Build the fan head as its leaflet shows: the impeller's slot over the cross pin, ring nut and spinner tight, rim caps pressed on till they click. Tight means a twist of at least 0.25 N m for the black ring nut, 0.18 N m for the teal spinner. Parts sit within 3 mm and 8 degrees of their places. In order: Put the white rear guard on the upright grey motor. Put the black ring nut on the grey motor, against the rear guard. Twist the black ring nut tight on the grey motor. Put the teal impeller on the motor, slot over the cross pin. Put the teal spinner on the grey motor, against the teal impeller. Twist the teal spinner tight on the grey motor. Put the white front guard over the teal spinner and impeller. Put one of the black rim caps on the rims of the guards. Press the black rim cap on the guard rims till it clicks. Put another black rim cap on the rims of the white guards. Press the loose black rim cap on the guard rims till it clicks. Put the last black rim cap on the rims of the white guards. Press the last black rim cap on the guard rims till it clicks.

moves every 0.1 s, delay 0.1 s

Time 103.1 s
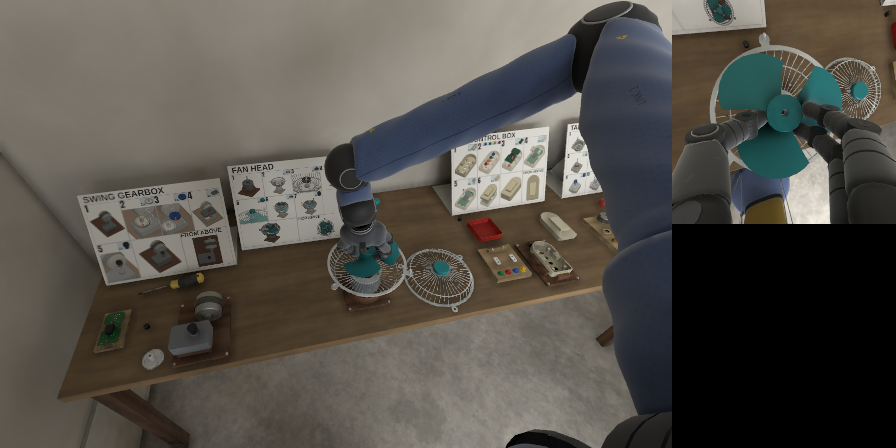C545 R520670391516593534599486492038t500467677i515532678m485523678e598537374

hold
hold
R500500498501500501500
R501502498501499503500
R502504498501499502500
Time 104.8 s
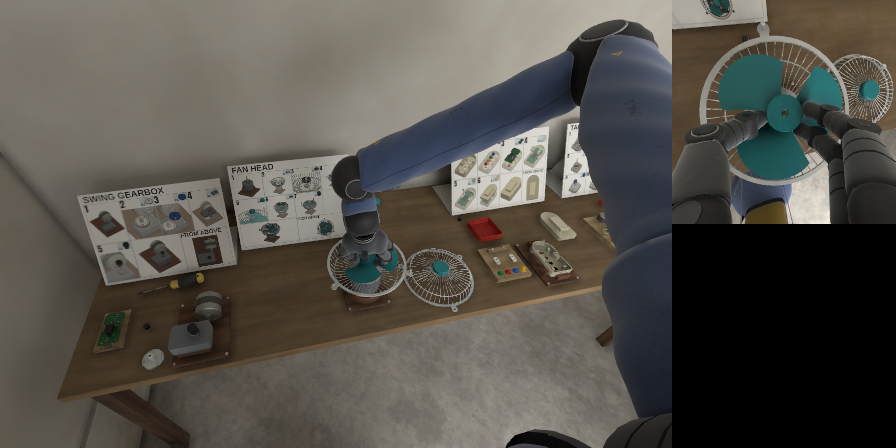C545 R520677391513593535599488493038t500467677i515532678m485523678e600543374

R500504499
R499504499
R499504499
R499504499
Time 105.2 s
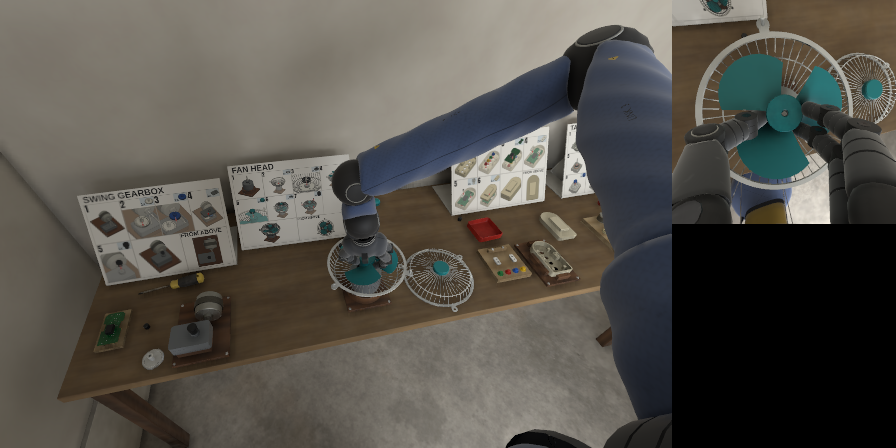C545 R520680391513593535599488493038t500467677i515532678m485523678e600544374

R499504499
R500504499
R500504499
hold
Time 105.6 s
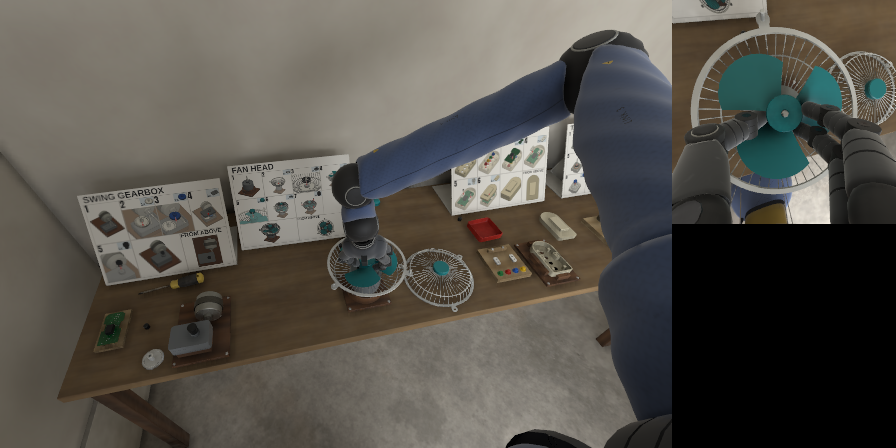C545 R520682391513593535599488493038t500467677i515532678m485523678e600546374

hold
R499499499
hold
hold
hold
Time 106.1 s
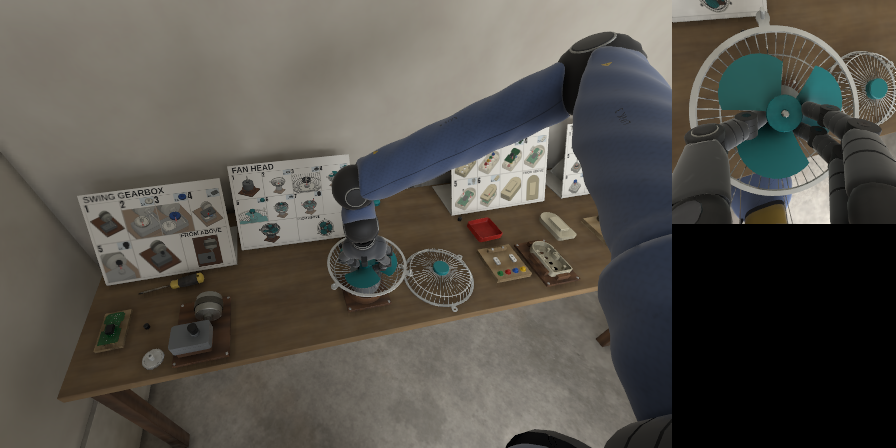C545 R520683391513593535599488493038t500467677i515532678m485523678e600546374

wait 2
R500498499t500507498i500495499m500496499
R499498498t500501500i500499500m500499500
R499498498t500499500i500501500m500501500
Rt500498500i500503500m500503500
Rt500497500i500504500m500504500
Rt500494500i500506500m500510500
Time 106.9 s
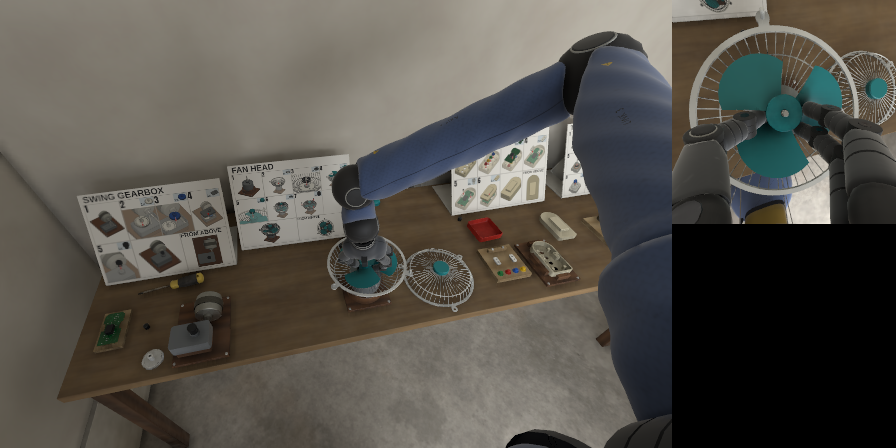C545 R520683391513593535599488493042t500465677i515533678m485525678e600546374

Ri500504500m500511500
Rt500498500i500502500m500509500
R499497498
R498488495
